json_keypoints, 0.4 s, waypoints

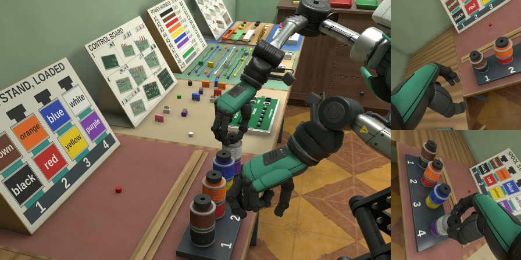R 519 -46 924, 1 -1 -100, 83 56 0, 28, tips 15 26 124, 24 69 125, 7 70 125, -10 40 65, -22 39 59. L 478 299 973, -1 -1 -100, -100 0 1, 47, tips 15 -16 124, 24 -77 126, 6 -77 125, -10 -40 65, -21 -39 59. Base. Camera 555 883 1436, 6 -88 -47, -100 -6 0
{"right": {"points": [518.3, -45.6, 1044.1, 499.2, -60.0, 924.1, 539.1, -32.8, 924.2], "thumb": [15.3, 26.0, 124.1], "index": [23.7, 68.7, 125.2], "middle": [6.5, 69.8, 125.1], "ring": [-9.8, 40.3, 65.2], "little": [-21.6, 39.1, 58.6]}, "left": {"points": [479.4, 300.8, 1092.9, 445.0, 299.3, 973.2, 511.6, 299.2, 972.6], "thumb": [15.2, -15.8, 124.3], "index": [23.6, -77.4, 125.7], "middle": [6.4, -77.5, 124.9], "ring": [-9.6, -40.4, 65.4], "little": [-20.9, -39.3, 59.1]}, "base": [0.0, 0.0, 0.000]}

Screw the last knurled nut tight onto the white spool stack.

{"right": {"points": [519.0, -45.3, 1044.3, 503.5, -45.2, 924.3, 534.3, -47.0, 924.3], "thumb": [18.0, 47.7, 117.8], "index": [22.7, 58.7, 122.2], "middle": [6.0, 56.4, 121.0], "ring": [-9.8, 40.3, 60.7], "little": [-20.4, 40.1, 54.4]}, "left": {"points": [479.1, 300.7, 1092.9, 444.5, 299.6, 973.2, 511.9, 299.3, 972.6], "thumb": [15.4, -16.0, 124.3], "index": [23.5, -77.2, 125.7], "middle": [5.5, -76.9, 124.9], "little": [-21.4, -39.4, 58.6]}, "base": [-0.1, 0.4, 0.000]}
